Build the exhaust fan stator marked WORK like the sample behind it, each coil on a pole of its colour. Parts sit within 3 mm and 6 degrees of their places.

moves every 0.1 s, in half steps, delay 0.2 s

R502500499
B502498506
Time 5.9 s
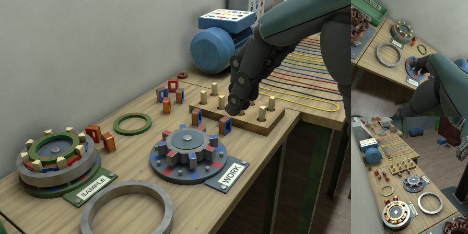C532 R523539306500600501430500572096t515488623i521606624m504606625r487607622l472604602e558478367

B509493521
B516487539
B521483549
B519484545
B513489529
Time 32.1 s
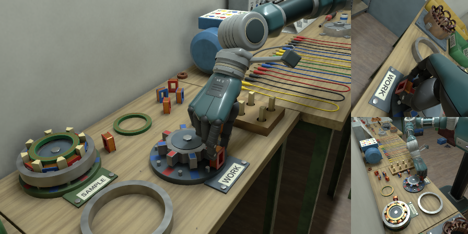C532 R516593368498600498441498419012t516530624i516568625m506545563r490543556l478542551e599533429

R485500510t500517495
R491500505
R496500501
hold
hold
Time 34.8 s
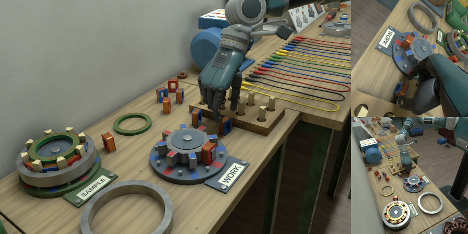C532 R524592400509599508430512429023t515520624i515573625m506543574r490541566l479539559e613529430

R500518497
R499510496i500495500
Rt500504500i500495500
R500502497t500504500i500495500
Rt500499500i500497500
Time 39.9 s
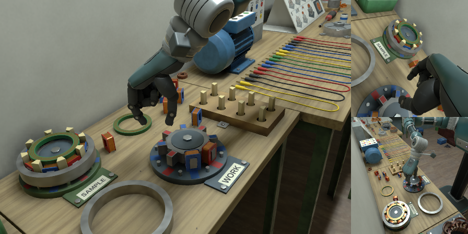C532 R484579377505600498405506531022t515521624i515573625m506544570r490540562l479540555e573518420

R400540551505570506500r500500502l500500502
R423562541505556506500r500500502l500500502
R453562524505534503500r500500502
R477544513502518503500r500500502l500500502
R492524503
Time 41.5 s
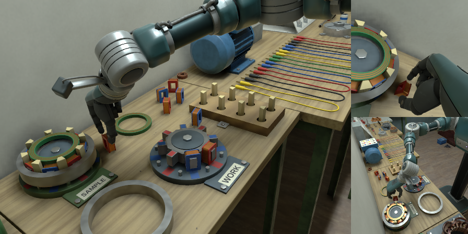C532 R457596391500600501441499581020t515522624i515571625m506543574r490540566l478540559e548530401

Ri500495500
Rt500499501i500499500
Rt500506499i500493498m500500499r500500499l501500499
R503490495t501514497i502486496m500500497r500500497l501500498
R508476491t502520494i503481494l501500497
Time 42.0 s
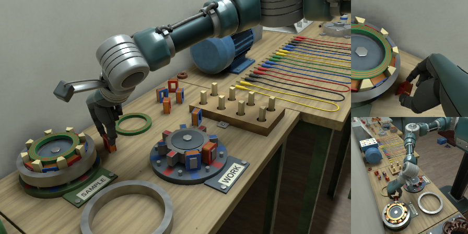C532 R457597391499600501441499581015t515524624i515566626m507543574r490540566l478540559e548531401

R523452477500496500500m500500497r500500497e511466514
R546428458500488500500t502521494i503481494m500500497r500500497l501500498
R571428439500482500500m500500497r500500497l500500498
R592454423500476500500t501520494m500500497r500500497l500500498e544464539
R601484415502474499500m500500497r500500497l500500498
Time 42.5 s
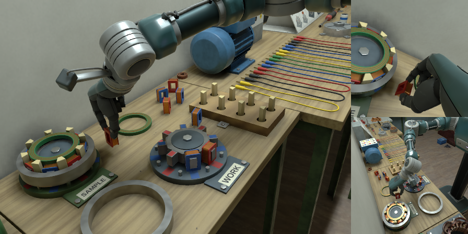C532 R461589387499600501439499579013t515526624i516565625m507544570r490540562l479540556e551525404

R601496412500474497500
R586500425499478498500t503519494m500500497r500501497l500501498
R565502444499484498500e514496512
R541512465499490498500
R518524481m500501498r500501499l500501499
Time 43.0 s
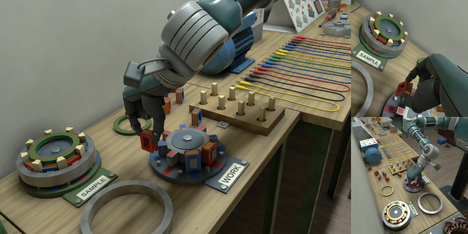C532 R484582368499600501424498565012t515527624i517565626m507544566r490540559l479540553e560520411

R505540491
R500544497
R500536497r499501499l500501499
R500520497
R500504497
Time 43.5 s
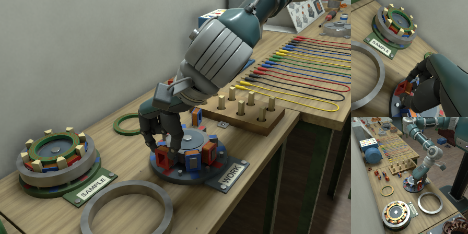C532 R489589364499600500421499562013t515527624i517565626m507545563r490541557l478541552e560523412

hold
hold
hold
R502500499504500502500
R503502498507500502500
R506504498508500501500
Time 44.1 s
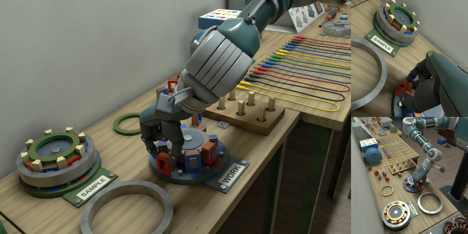C532 R489592364499600500421499562013t515527624i517565626m507545563r490542556l478542551e560525412

R504504499508500501500
R505504503t503519495i501480493r500501500
R508502507
R513500513e513490510
R516498518e518492514
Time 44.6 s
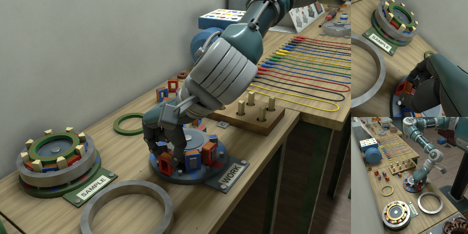C532 R490593365498600506421495561013t516527624i515565625m507545563r490542556l478542551e559525411

R519500521e518498516
R516504518e518502514
R511504514t496519494
hold
hold
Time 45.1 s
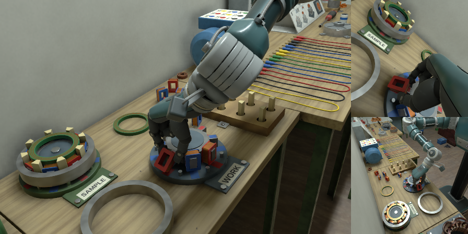C532 R493592367497600506421494561013t520526624i515565625m507545563r490543556l478542551e562523414

R505504503
hold
hold
Rt496520494
Rt498510498i502490498
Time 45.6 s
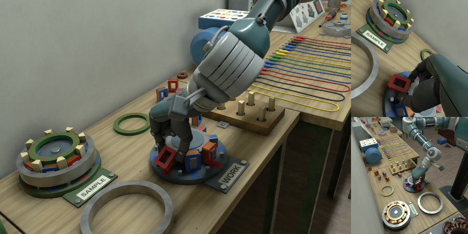C532 R493592368497600506421494561013t519526624i515564625m507545563r490543556l478542551e563523414

Rt501500500i500499500
R504496502t501499500i500501500
R503482500t501499500i500501500
R500464500t499498500i500502500
R500446503501502502500t499498500
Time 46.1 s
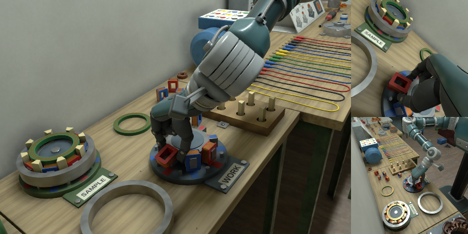C532 R494592369498600506421495562016t520525624i515567626m507545563r490543556l478542551e563523414

R499448521500512500500t499495500i500505500m500500501r500500501l500499501
R498468550499526498500t498497500i500505500m500499505r500498504l501498503
R494490583497542500500t497498500m500498507r500499503l501498506e520496512
R494498612497554500500i500502500m500498508r500498506l500499503e525498516
R495498629497564500500t498500500m500500506l501498503e525502516
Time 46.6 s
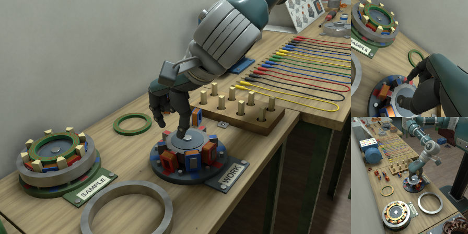C532 R493582376499600505429495570022t518520624i515572626m507544566r490542558l478541553e566518416

R495500636497568500500m500501504r500500504l501499503e520508512
R494500637498568501500r500500502l501499503e511510507
R494502637498566501500m500500502r500500502e501510502
R495514626497562502500r500500502l500500502
R496534608497554502500r500500502
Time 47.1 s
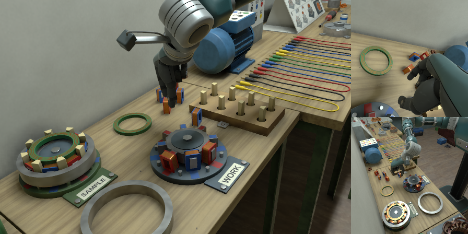C532 R492582408500600502476498597023t516520624i515573626m507543573r490541564l479539558e571519419

R497544577498540501500
R498538542501524502500
R500524516
hold
hold
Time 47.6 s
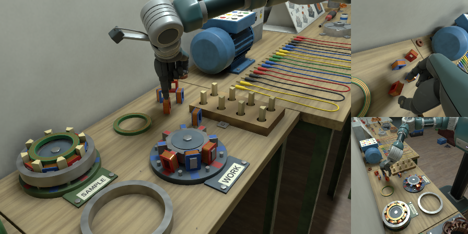C532 R491590429500600500512500599022t516520624i515573626m507543574r490540566l479539560e569525418

R500498497
hold
R499500498
R500504497
R500510497
R500518497
R500524497502500499500t499503500i500496500
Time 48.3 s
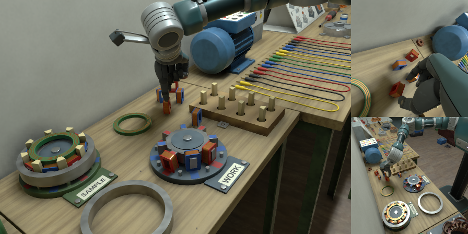C532 R491591430499600501512500599022t516520624i515573626m507543574r490540566l479539560e569526418

R500524497t499505500i500494500
R499516496t500505500i500494500
R500508497t500505500i500494500
Rt500504500i500494500
Rt500503499i500495499
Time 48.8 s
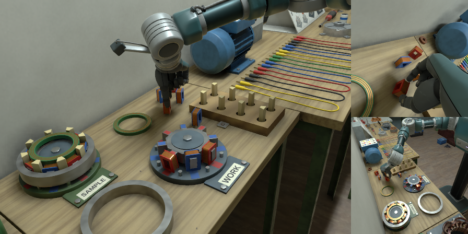C532 R491596430500600501512499599016t515524624i515568626m507543574r490540566l479539560e568529418

Rt501510497i502489496m500501498r500500498l500500498
Rt502518495i503482494m500500497r500500497l501500497
R502490493500498500500t502521494i503481493m500500497
R506474488500494500500m500500497r500500497l501501497e507480505
R516450475500480500500i503481494m500500497r500500497
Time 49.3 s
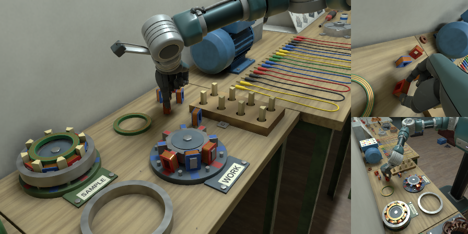C532 R491597430500600501512499599013t515526624i515565625m507544573r490540565l479539558e568530417

R530426454500462500500m500500497l501500498
R547426427500440500500m500500497r500500497l500500498
R561452406500422500500e587468536
R568484396500414500500m500500497r500501497l500500498e589482532
R567496394500412500500e588492527
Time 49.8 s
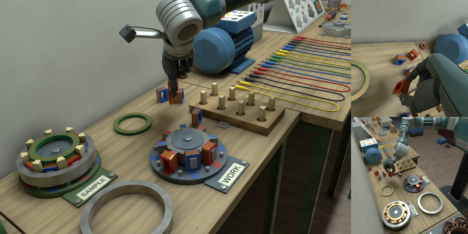C532 R496585421500600501488499599013t515527624i516565625m507544568r490540561l479539555e577521422

R560500405499420498500m500500497r500501498l500501498e572496517
R547500424499436498500
R532508450500458500500
R516518472500478500500m500501498r499501499l500501499
R506532488
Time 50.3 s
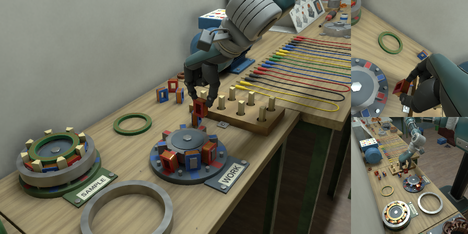C532 R511583398500600501428499569013t515527624i516565625m507544564r490541557l478540552e596518428

R501544494499498498500
R500540497
R500526497
hold
hold
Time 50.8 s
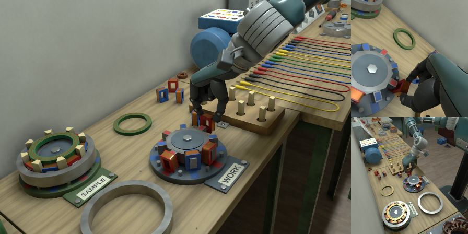C532 R514591395500600500421500561013t515527624i516565625m507545562r490542556l478541551e598523429

hold
R500500497
R498504497
R496506495
R495504494
R495500491501500502500
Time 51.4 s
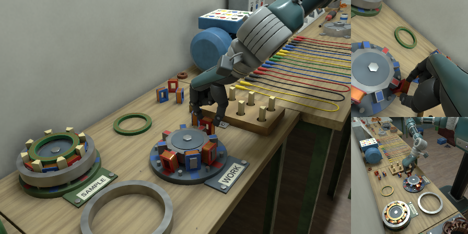C532 R513592395500600500421500562013t515527624i516565625m507545562r490542556l478541551e597524429

R493500488
R489500483e482496496
R485498478
R487498480
R490498485
